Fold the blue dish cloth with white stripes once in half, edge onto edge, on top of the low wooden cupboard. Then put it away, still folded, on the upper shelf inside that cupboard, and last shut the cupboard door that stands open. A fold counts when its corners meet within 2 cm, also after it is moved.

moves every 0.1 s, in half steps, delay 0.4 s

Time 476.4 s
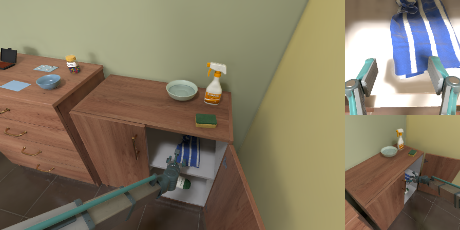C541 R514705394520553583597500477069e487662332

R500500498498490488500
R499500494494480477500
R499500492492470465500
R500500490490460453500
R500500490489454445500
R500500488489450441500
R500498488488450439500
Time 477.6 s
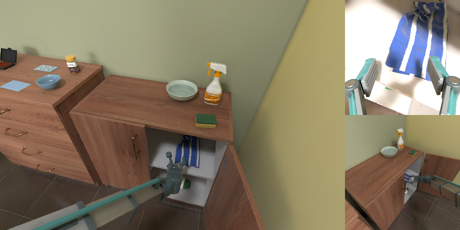C541 R514705391511553584585451520069e491662329

R498500488489450441500
R498500488489454445500
R498500490490460451500
R501500492492470465500
R501500494494480477500
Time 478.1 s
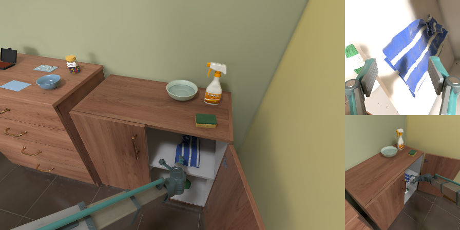C541 R514705388504558582541424551069e495660328

R500500498498490488500
R500500500499496494500
hold
hold
R502492489498502500500
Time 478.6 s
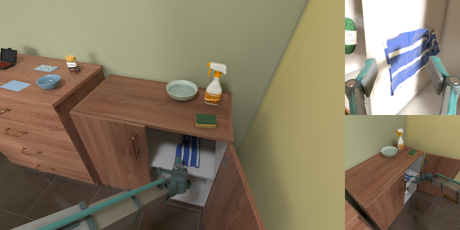C541 R513705386502562579503421561069e495658327

R506482477496506501500
R515464453490512502500
R520450434486516502500
R525436415482520503500
R528426406480520503495
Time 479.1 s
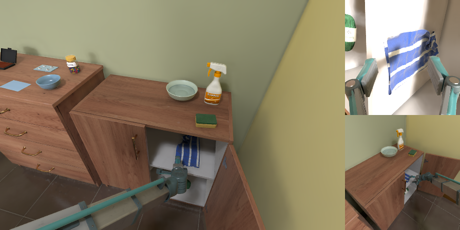C541 R514704386503562578502422562070e495656326

R531420404478520503500
R534416406476516504487
R534414409476512504500
R535410411474508504488
R535408415474504504500
